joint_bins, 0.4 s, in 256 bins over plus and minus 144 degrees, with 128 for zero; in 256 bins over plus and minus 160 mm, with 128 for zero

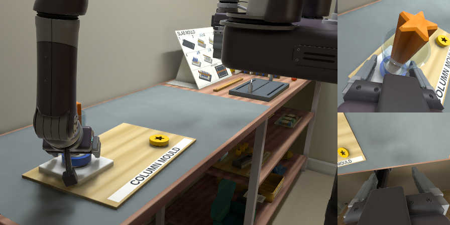R joints 23 13 29 126 0 12 -23, 296 -287 246, 0 0 -100, 0 -100 0, 94. L joints 33 69 37 70 -92 -52 4, 447 227 53, 44 -66 -61, -84 -55 0, 86. Torso joints 935. Base. Camera -110 803 410, 46 -83 -31, -87 -49 5

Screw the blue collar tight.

128 128 128 128 128 128 128 255 113 120 145 135 189 115 122 234 128 128 128 128
